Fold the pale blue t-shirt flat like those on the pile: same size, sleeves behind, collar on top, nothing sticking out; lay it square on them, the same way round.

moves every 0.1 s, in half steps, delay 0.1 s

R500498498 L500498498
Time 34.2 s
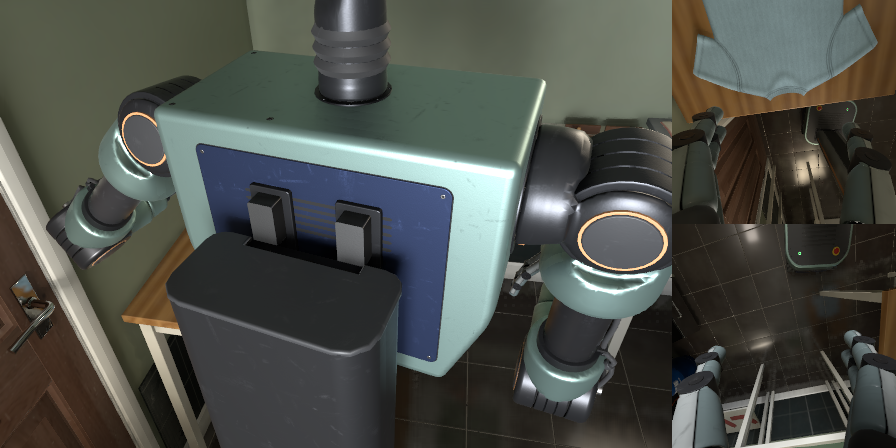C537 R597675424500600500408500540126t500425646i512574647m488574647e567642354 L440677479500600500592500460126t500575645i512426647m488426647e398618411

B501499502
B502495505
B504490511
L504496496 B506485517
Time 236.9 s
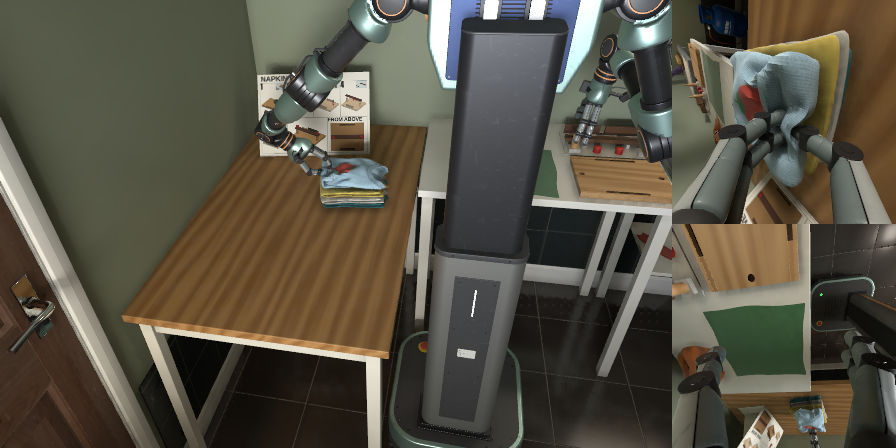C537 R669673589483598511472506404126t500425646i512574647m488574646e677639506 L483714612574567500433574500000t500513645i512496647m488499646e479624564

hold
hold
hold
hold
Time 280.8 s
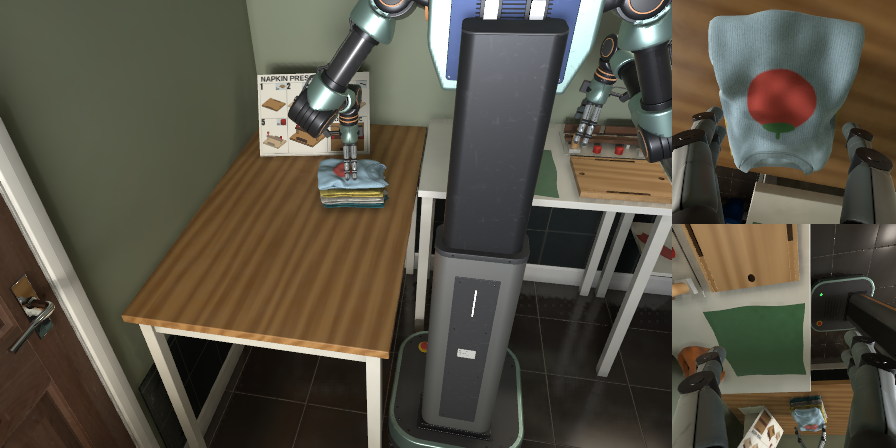C537 R669673589483598511472506404126t500425646i512574647m488574646e677639506 L503709612500600500501500600126t500575645i512426647m488426647e482630539

L500482498
L500480498
L500480498
L500480498
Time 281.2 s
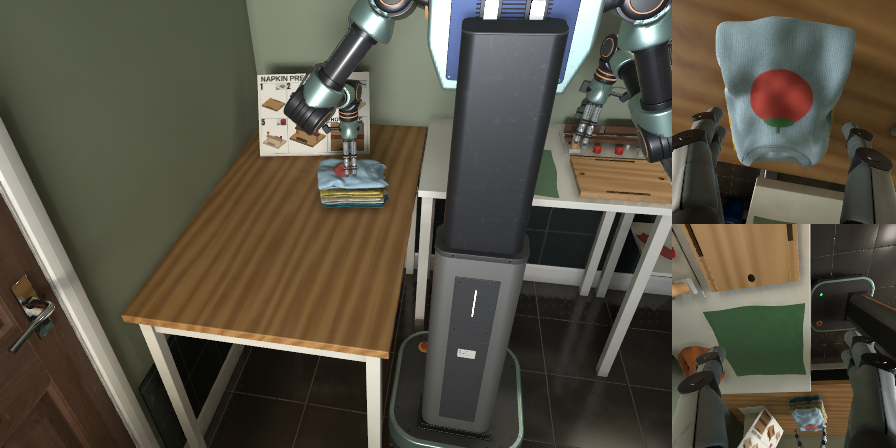C537 R669673589483598511472506404126t500425646i512574647m488574646e677639506 L503706613500600500501500600126t500575645i512426647m488426647e479628539

L498482498
L498482498
L498482496
L498482496
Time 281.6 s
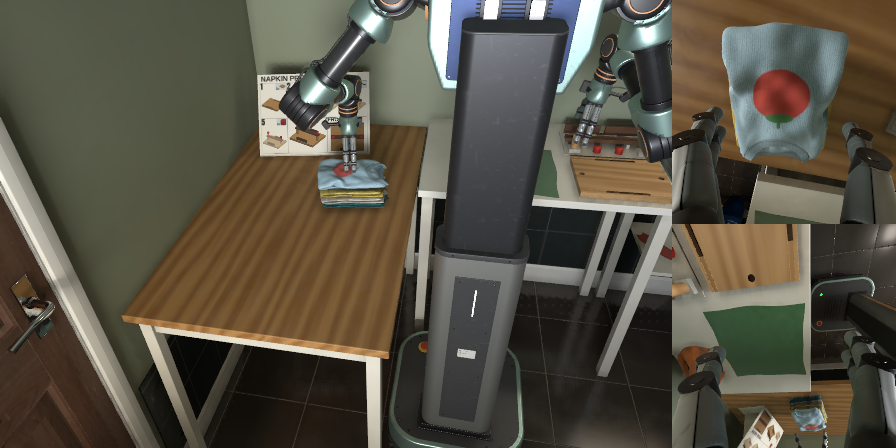C537 R669673589483598511472506404126t500425646i512574647m488574646e677639506 L502702613500600500501500600126t500575645i512426647m488426647e477626540

L498484498
L500484498
L500486498
L498486498
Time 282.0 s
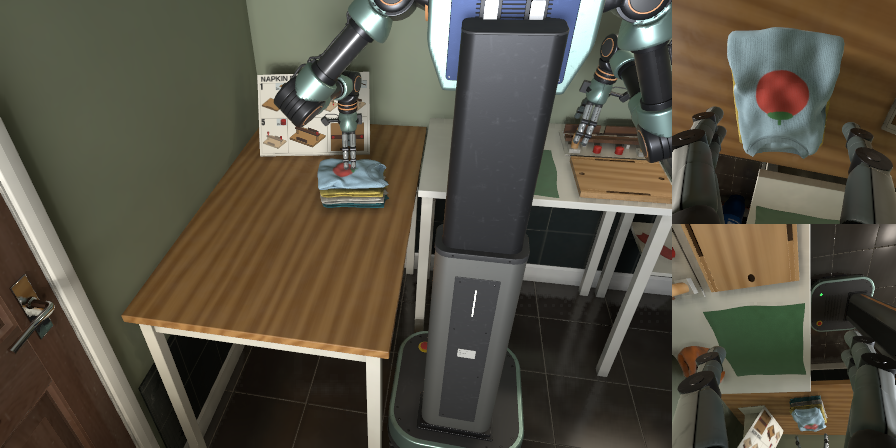C537 R669673589483598511472506404126t500425646i512574647m488574646e677639506 L502699612500600500501500600126t500575645i512426647m488426647e474623540

L498486496
L498488496
L498490496
L500492498
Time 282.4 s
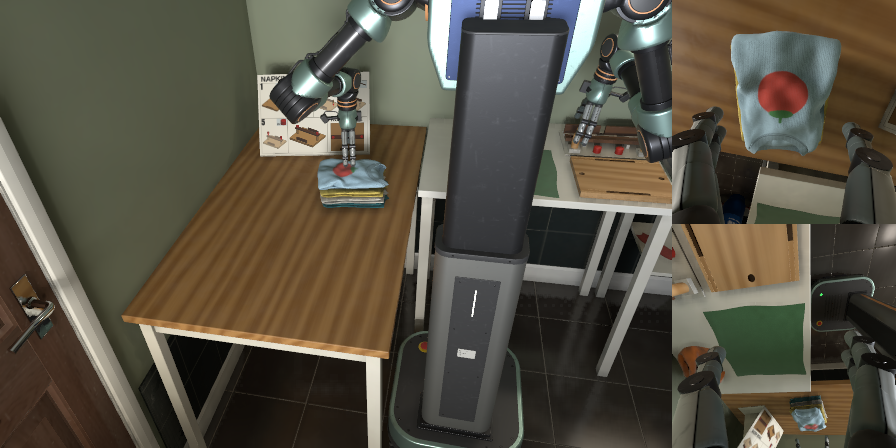C537 R669673589483598511472506404126t500425646i512574647m488574646e677639506 L502697612500600500501500600126t500575645i512426647m488426647e472621541

L500494498
hold
hold
L500498498500492500500t500495500i500504500m500504500
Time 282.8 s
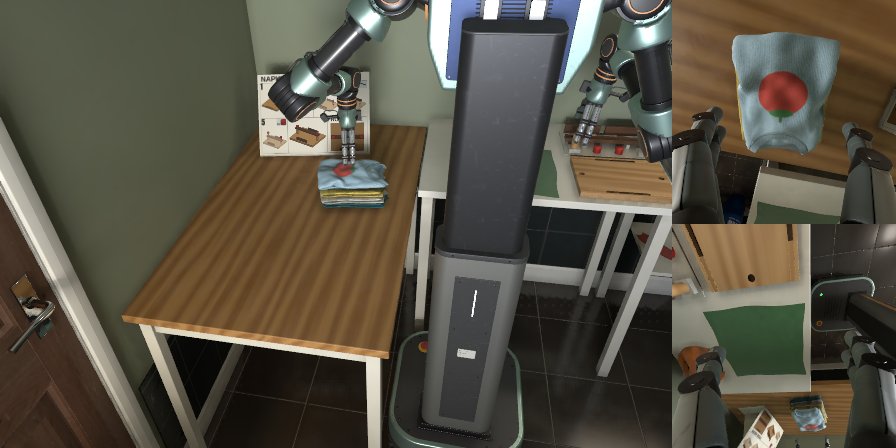C537 R669673589483598511472506404126t500425646i512574647m488574646e677639506 L502696612500600500501500600126t500575645i512426647m488426647e471620541

L498498498500484500500t500487500i500512500m500512500
L498498498500480500500i500512500m500512500
L496500496500478500500t500490500i500511500m500511500
L496500498500474500500t500493500i500511500m500511500
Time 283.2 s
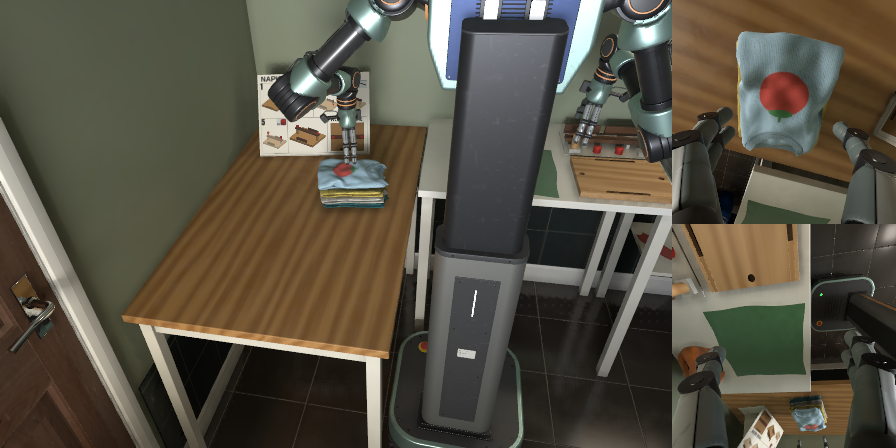C537 R669673589483598511472506404126t500425646i512574647m488574646e677639506 L501696612500600500490500599108t500563646i512438647m488438647e471620541

L496500498500474500500t500494500i500511500m500511500
L496500498502472500500t500495500i500511500m500511500
L496502496500470500500t500494500i500511500m500511500
L496502498500470500500t500493500i500504500m500504500
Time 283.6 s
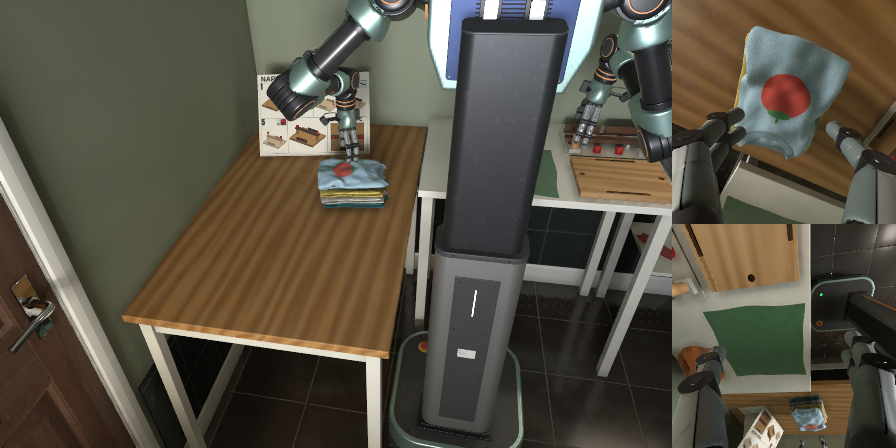C537 R669673589483598511472506404126t500425646i512574647m488574646e677639506 L501697612500600500471500596088t500556646i512450647m488450647e470619541

L496502498500470500500t500492500i500504500m500504500
L496502498500468500500t500491500i500504500m500504500
L494504495500466500500t500501500i500502500m500502500
L496504498500466500500t500494500i500508499m500508499
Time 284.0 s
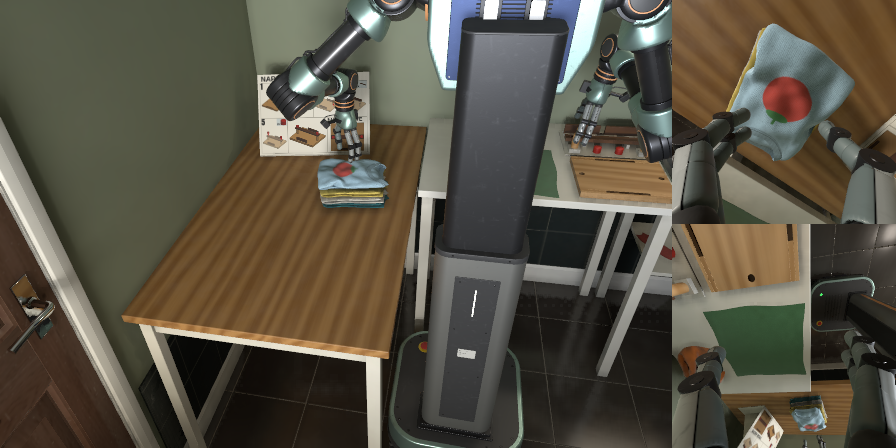C537 R669673589483598511472506404126t500425646i512574647m488574646e677639506 L500698612500600500447500585073t500547646i512456647m488456647e470619541

L496504498500466500500t500498500i500502500m500502500
L496504498500464500500t500496500
L494504497500462500500t500498499i500501500m500501500
L494506497500460500500i500499500m500499500
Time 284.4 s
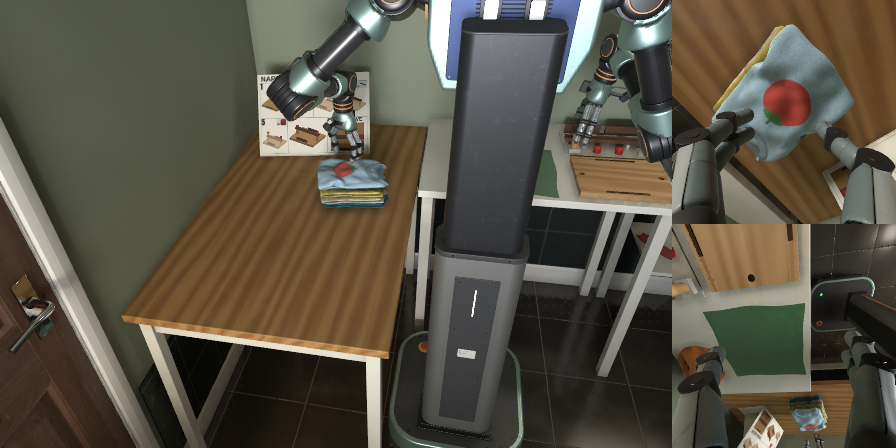C537 R669673589483598511472506404126t500425646i512574647m488574646e677639506 L499699612500600500430500571068t500544646i512459647m488459647e470619541

L492508497500460500500t500499500
L494508497500462500500
L494508497502462500500
L494508497502460500500
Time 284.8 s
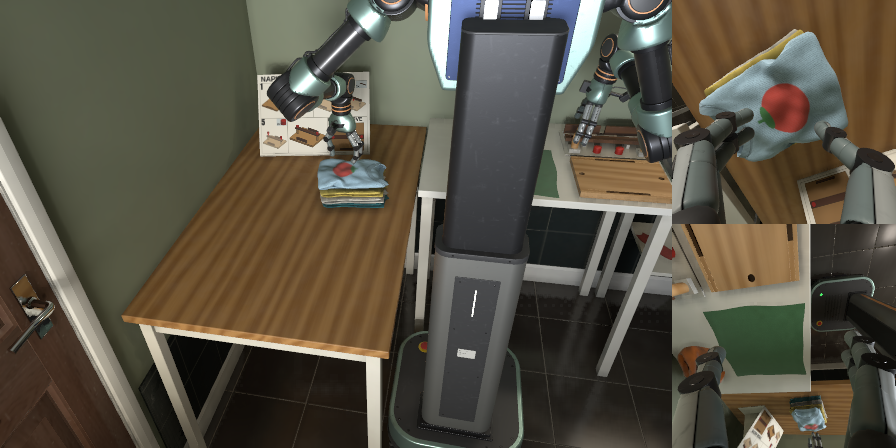C537 R669673589483598511472506404126t500425646i512574647m488574646e677639506 L497701612500600500413500549067t500543646i512459647m488459647e470619541

L494508495500460500500
L496510498500466500500
L496510498500470500500
L496512498500474500500
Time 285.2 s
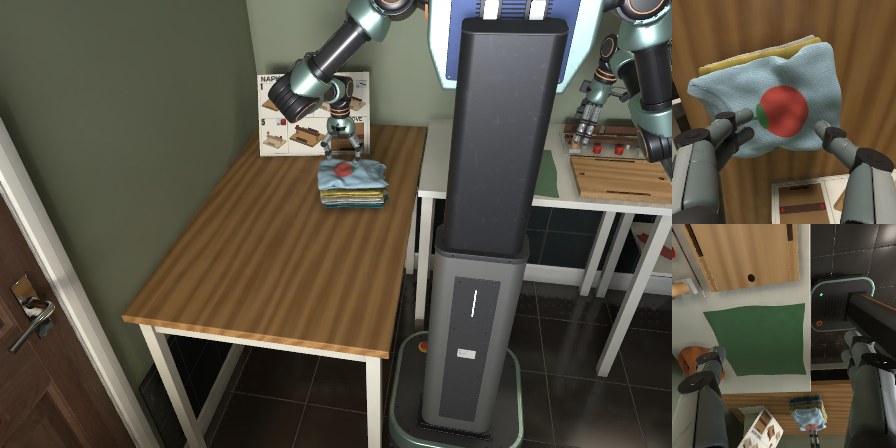C537 R669673589483598511472506404126t500425646i512574647m488574646e677639506 L496703611500600500403500524067t500543646i512459647m488459647e471620540

L496512498500478500500
L498512500500478500500
L498512500500480500500
L498514498500484500500
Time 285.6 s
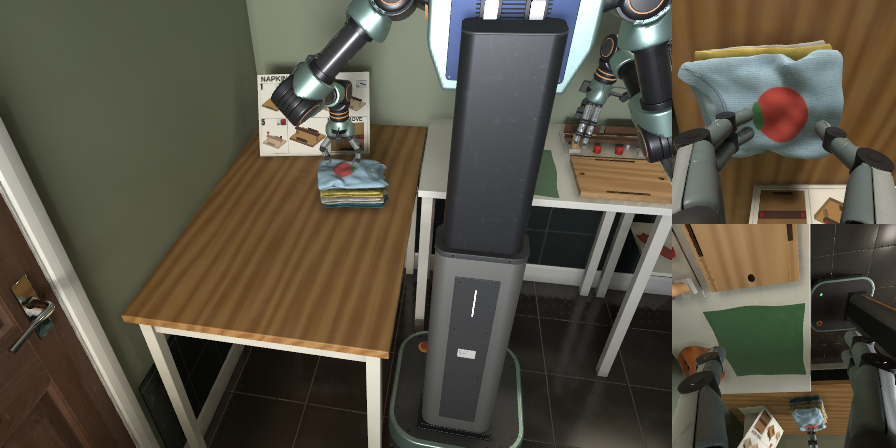C537 R669673589483598511472506404126t500425646i512574647m488574646e677639506 L496706612500600500400500508067t500543646i512459647m488459647e473622540

L500514496500488500500
L500514498
L500514498
L500514498
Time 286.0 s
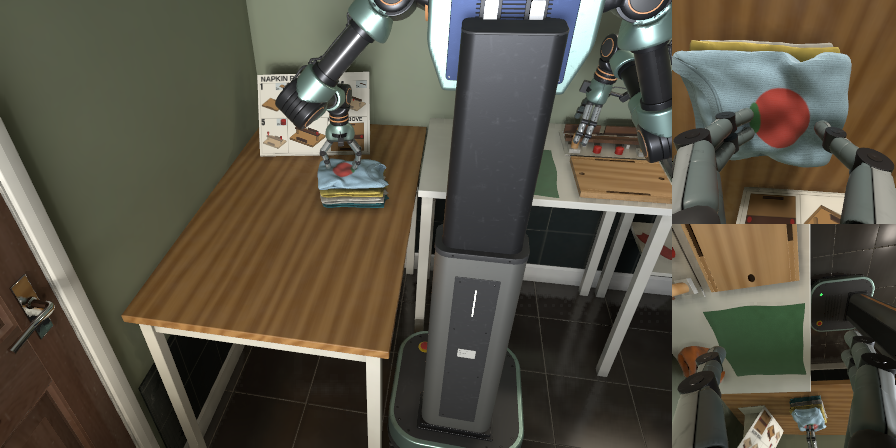C537 R669673589483598511472506404126t500425646i512574647m488574646e677639506 L495709611500600500400500501067t500543646i512459647m488459647e475624539

L500512498
L500512498
L500510498
L500510498
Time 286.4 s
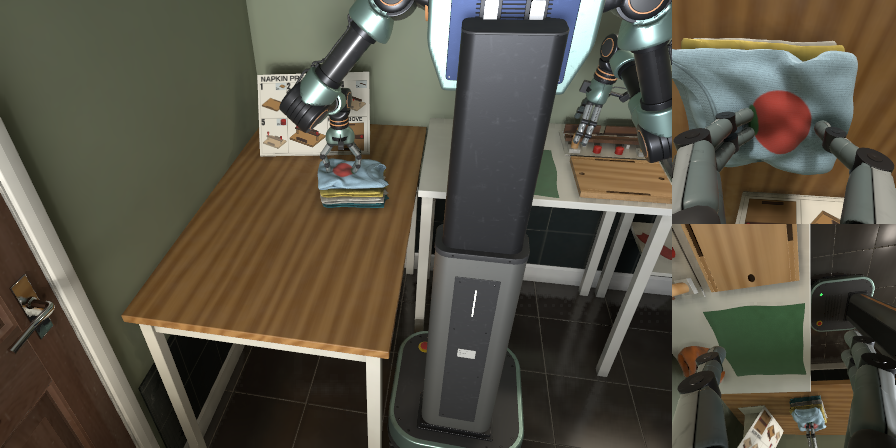C537 R669673589483598511472506404126t500425646i512574647m488574646e677639506 L495712611500600500400500501067t500543646i512459647m488459647e477626539

L500512498
L500512498
L500510498
Lm500499500
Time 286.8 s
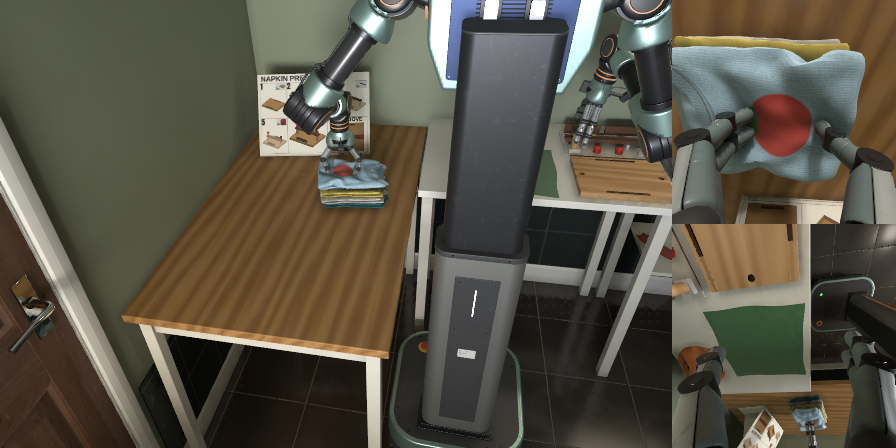C537 R669673589483598511472506404126t500425646i512574647m488574646e677639506 L495715611500600500400500501067t500543646i512459647m488459647e479628539

Li500499500
L500500498
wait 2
Lm500499500
Li500499500
hold
L500502498
L500504498t500501499
Li500498500
hold
